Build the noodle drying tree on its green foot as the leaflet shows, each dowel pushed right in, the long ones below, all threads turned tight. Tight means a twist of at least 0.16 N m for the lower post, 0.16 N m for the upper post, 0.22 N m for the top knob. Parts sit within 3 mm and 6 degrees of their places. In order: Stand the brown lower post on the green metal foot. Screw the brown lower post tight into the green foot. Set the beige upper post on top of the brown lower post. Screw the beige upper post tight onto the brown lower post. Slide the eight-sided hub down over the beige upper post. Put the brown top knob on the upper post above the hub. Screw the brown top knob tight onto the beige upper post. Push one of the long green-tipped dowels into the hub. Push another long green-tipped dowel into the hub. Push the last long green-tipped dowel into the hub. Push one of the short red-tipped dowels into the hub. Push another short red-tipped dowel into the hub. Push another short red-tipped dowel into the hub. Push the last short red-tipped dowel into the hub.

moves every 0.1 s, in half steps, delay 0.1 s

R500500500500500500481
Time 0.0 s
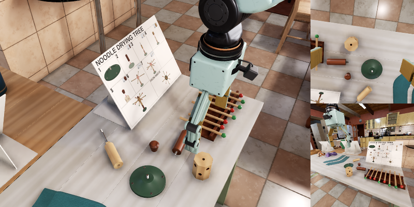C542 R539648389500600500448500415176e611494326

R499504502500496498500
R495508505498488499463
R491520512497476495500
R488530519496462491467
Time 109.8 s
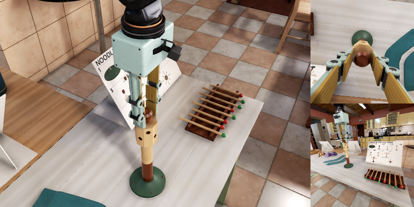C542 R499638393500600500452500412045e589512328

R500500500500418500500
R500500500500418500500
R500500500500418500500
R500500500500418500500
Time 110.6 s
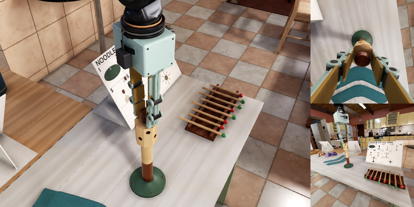C542 R499638393500600500566500425045e589512329

R498500500500418502500
R500500500500420500474
R500500500500448500500
hold
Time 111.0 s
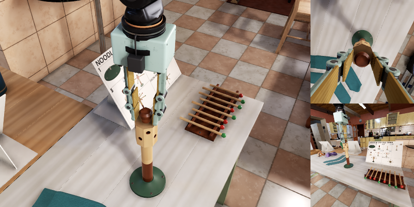C542 R499638393500600500597500475045e589512328

R500498500500498500500
hold
hold
hold
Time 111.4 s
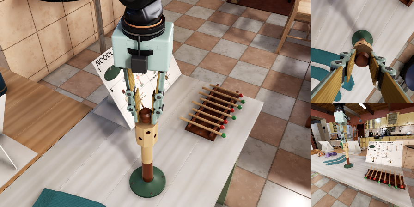C542 R499638393500600500599500484033e589512329

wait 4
R500496500500534500500
R500496500500568500500
R500496500500582500500
R500496500500582500500
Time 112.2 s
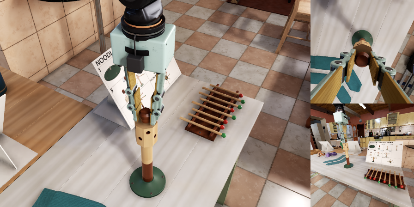C542 R499638393500600500592500461033e589512329

R500496500500582500500
R500496500500582500500
R500496500500582500500
R500496500500582500500
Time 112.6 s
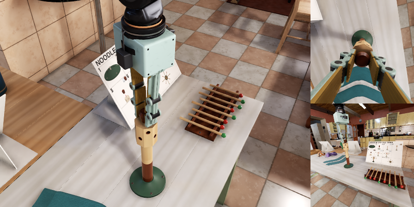C542 R499638393500600500553500415033e589512328

R500496500500582500500
R500496500500582500500
R500496500500582500500
R500496500500582500500
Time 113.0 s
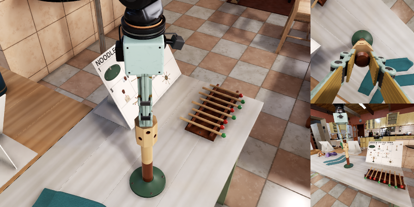C542 R499638393500600500495500400033e589512328

R500496500500584500500
R500496500500582500500
R502496500498582500500
R502496500498582500500
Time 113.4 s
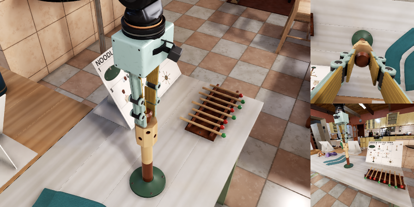C542 R499638393500600500438500421033e589512328

R500496500500582500500
R500496500500582500500
R500496500498582500500
R500496500498582500500
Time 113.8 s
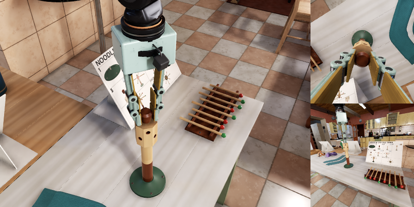C542 R499638392500600500404500470033e589512328

R500496500500582500500
R502496500500582500500
R502496500500582500500
R500496500500582500500
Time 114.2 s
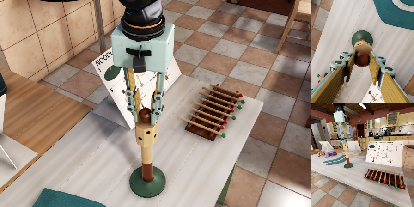C542 R499638392500600500405500531033e589512329

R500496500500582498500
R500496500500582500500
R500496500500582500500
R502496500500582500500
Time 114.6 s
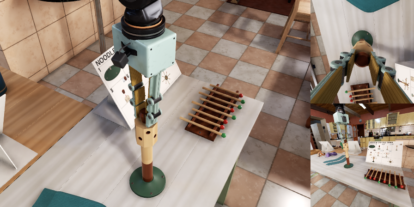C542 R499638393500600500439500579033e589512328

R500496500500582500500
R500496500500582500500
R500496500500582500500
R500496500498582500512
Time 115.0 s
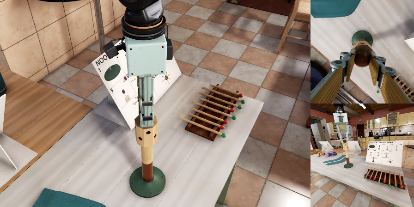C542 R499638393500600500496500600033e589512328

R502496500500562500500
R500496500500528500500
hold
R500502500
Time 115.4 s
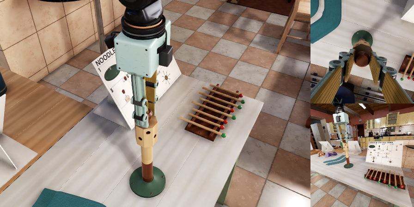C542 R499637392500600500538500592044e589511328

R500504498498478500500
R502500500500446500500
R500500502500424500500
R500500500500418500500
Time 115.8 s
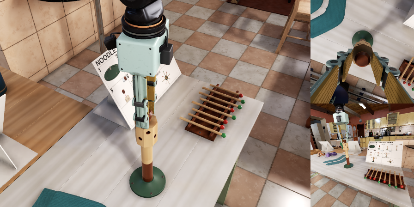C542 R499638393500600500521500598045e589511328

R500502500500418500500
R502500500500418500500
R500498500500418500500
R500500500500418500500
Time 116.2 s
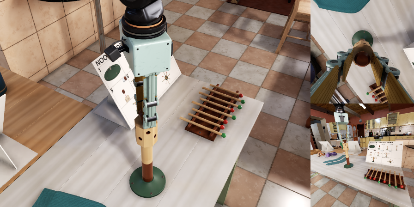C542 R499638393500600500461500592045e589512329

R500500500500418500500
R500500500500418500500
R500500500500418500500
R500500500500418500500
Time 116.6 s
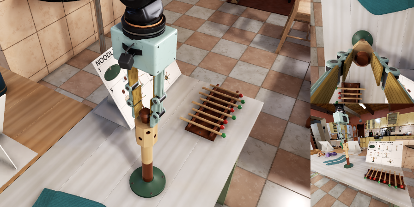C542 R499638393500600500415500553045e589512329

R500500500500418500500
R500500500500418500500
R500500500500418500500
R500500500500418500500
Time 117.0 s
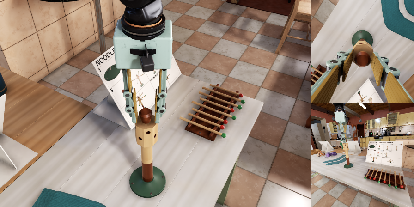C542 R499638393500600500400500495045e589512329

R500500500500420500500
R500500498500418500500
R500500498500418500500
R500500500500418502500
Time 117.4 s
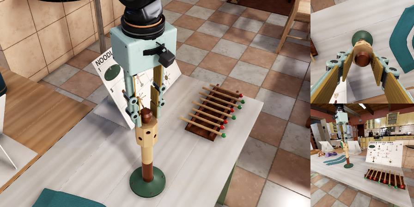C542 R499638393500600500421500439045e589512329

R500500500500418502500
R500500500500418500500
R500500500500418500500
R500500502500418500500
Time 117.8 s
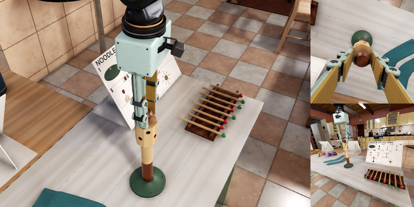C542 R499638392500600500470500404045e589512328

R500498500500418500500
R500500500500418500500
R500502500500420500500
R500500500500420500500
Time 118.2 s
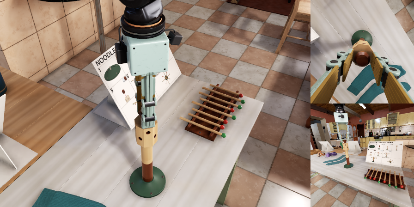C542 R499638392500600499538499407045e589512329

R500500500500418500500
R500500500500418500500
R500500500500418502500
R500500500500418502500
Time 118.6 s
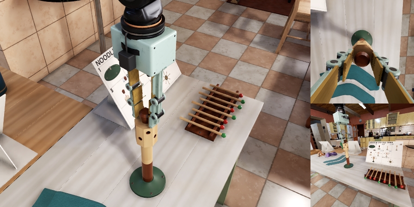C542 R499638393500600499579499439045e589512329

R502500500500428500474
R500500500500458500500
hold
hold
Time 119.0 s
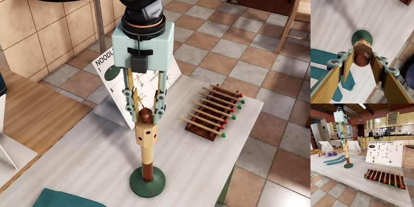C542 R499638392500600500599500484034e589512329

hold
hold
hold
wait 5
R500502500500534500500
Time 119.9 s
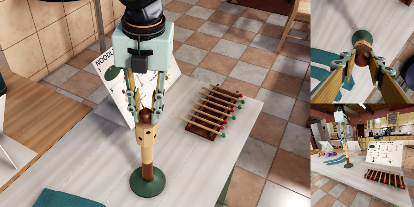C542 R499638392500600500599500484033e589512329

R500502500500568500500
R500502500500582500500
R500502500500582500500
R500502500500582500500
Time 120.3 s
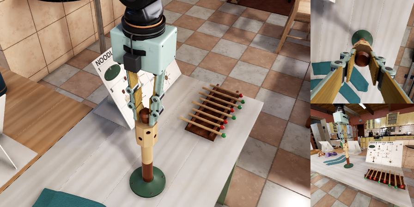C542 R499638392500600500581500441033e589512329

R500502500500582498500
R500502500500582498500
R500502500500582498500
R502502500500582500500
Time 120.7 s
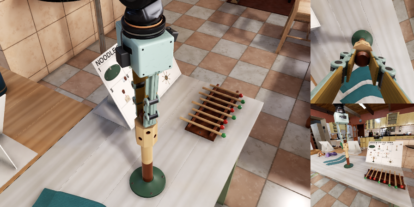C542 R499638393500600500539500408033e589512329

R500502500500582500500
R500502500500582498500
R500502500500582498500
R500502500500582500500
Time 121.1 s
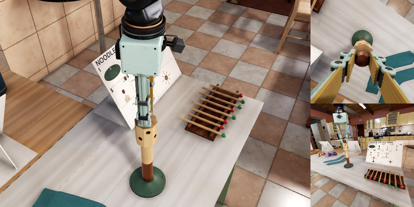C542 R499638393500600500479500402033e589512328

R500502500500582500500
R500502500500582500500
R500502500500582500500
R500502500500582500500
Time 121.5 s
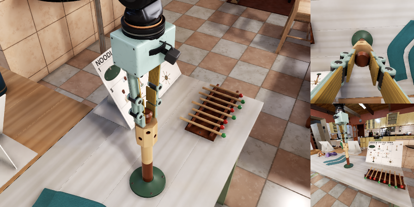C542 R499638393500600500427500432033e589512328

R500502500500582500500
R500502500500582500500
R500502500500582500500
R500502500500582500500
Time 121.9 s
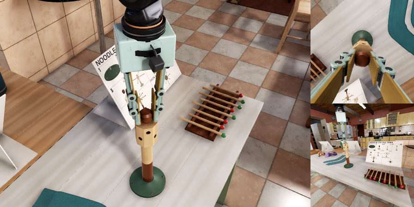C542 R499638392500600500401500485033e589512328

R500502500500582500500
R500502500500582500500
R500502500498582500500
R500502500500582500500
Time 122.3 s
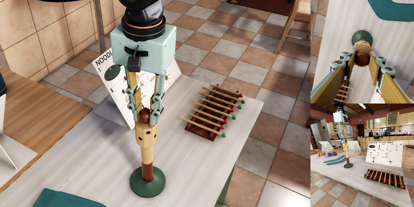C542 R499638393500600500410500545033e589512328

R500502500500582498500
R500502500500582498500
R500502500498582500500
R500502500498582500500
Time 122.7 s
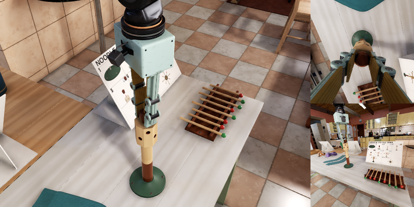C542 R499638393500600500452500588033e589512328

R500502500500582500500
R500502500500582500500
R500502500498582500512
R500502500498562500500
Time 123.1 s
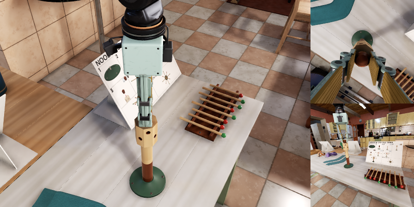C542 R499638392500600500511500599033e589512328

R500502500500528500500
R500500500500506500500
R500498500
R500498500500478500500
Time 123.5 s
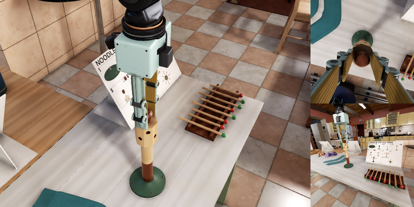C542 R499638392500600500538500592045e589512328

R500498500500446500500
R500500500500424500500
R500502500500416500500
R500500500500416500500
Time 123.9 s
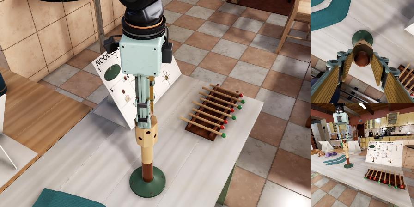C542 R499638393500600500506500600045e589512329

R500500500500418500500
R500500500500418500500
R500500500500418500500
R500500500500418500500
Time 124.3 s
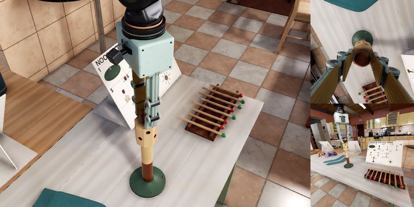C542 R499638393500600500447500585045e589512329

R500500500500418500500
R500500500500418500500
R500500500500418500500
R500500500500418500500
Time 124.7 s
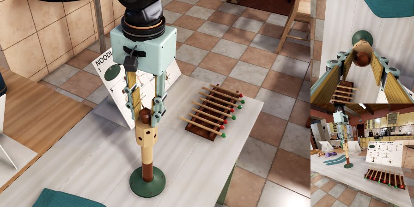C542 R499638393500600500408500540045e589512329

R500500500500418500500
R500500500500418500500
R500500500500418500500
R500500500500418500500
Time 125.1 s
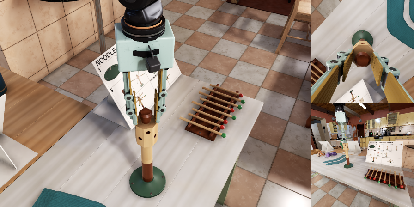C542 R499638393500600500404500472045e589512329

R500500500500418500500
R500500500500418500500
R500500500500418500500
R500500500500420500500
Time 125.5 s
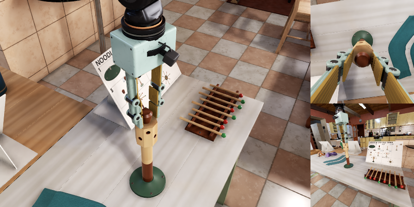C542 R499638393500600500431500427045e589512329

R500500500500420500500
R500500500500418500500
R500500500500418500500
R500500500500418500500
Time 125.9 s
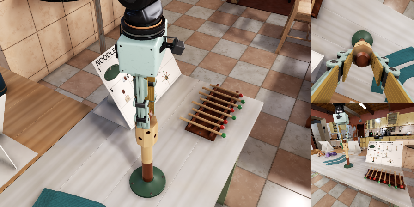C542 R499638393500600500485500401045e589512329

R500500500500418500500
R500500500500418500500
R500500500500418502500
R500500500499418502500
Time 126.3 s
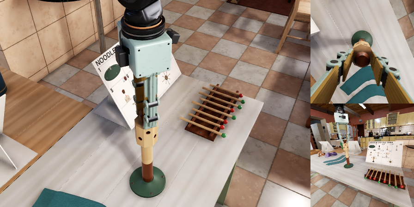C542 R499638393500600500544500410045e589512329

R500498500500418500500
R498500500500418500500
R500500498500418500500
R500500502500428500475
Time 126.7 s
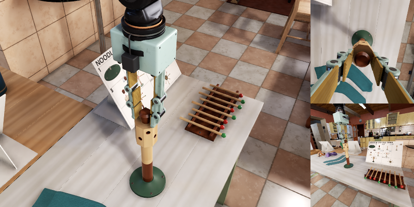C542 R499638392500600500588500452045e589512329

R500500500500458500500
hold
hold
hold
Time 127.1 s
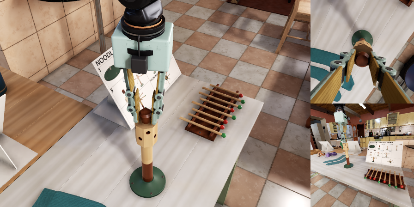C542 R499638393500600500599500484033e589512329

hold
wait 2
R500500500500534500500
R500500500500568500500
R500500500500584500500
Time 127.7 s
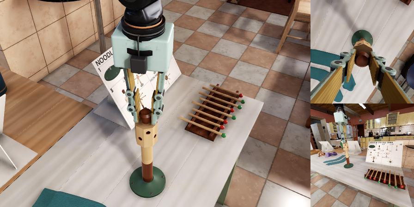C542 R499638393500600500597500475033e589512329

R500500500500584500500
R500500500500584500500
R500500500500584500500
R500500500500582498500
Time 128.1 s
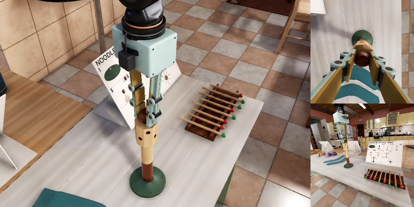C542 R499638393500600500564500423033e589512329

R500500500500582498500
R500500500500584500500
R500500500500584500500
R500500500500584500500
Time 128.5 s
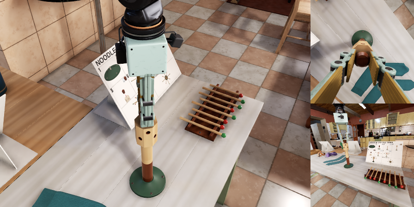C542 R499638393500600500508500400033e589512328

R500500500500584500500
R500500500500584500500
R500500500498584500500
R500500500498584500500
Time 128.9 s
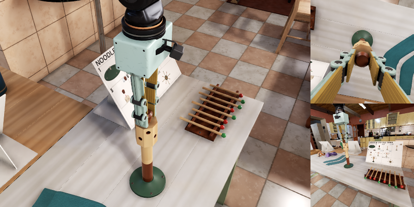C542 R499638393500600500441500419033e589512329

R500500500500582500500
R500500500500582500500
R500500500498584500500
R500500500498584500500
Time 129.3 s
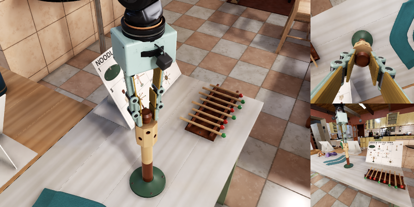C542 R499638392500600500408500460033e589512328

R500500500500584500500
R500500500500584500500
R500500500500584500500
R500500500500584500500
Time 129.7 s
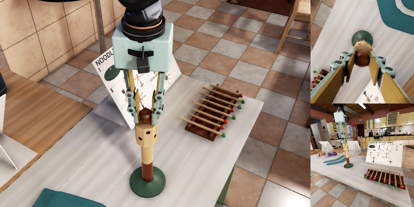C542 R499638392500600500402500521033e589512328

R500500500500584500500
R502500500500584500500
R500500500500584500500
R500500500500586500500
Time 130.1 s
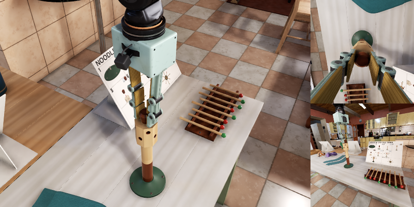C542 R499638392500600500432500573034e589512328

R500500500500588500500
R500500500500588500500
R500500500500582500500
R500500500500576500500
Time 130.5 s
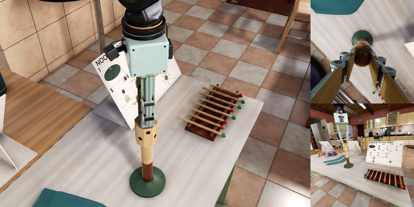C542 R499638393500600500487500599034e589512328

R500500500500566500500
R500500500500552500500
R500500500500530500500
hold
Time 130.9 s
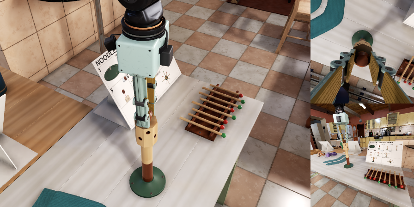C542 R499638392500600500532500595033e589512328

hold
R500498500500504500517
hold
hold
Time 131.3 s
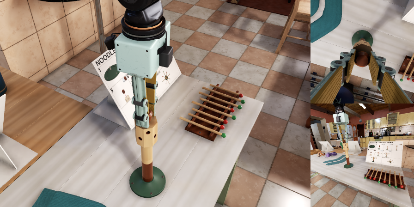C542 R499638392500600500536500593033e589512328

R500500500
hold
hold
hold
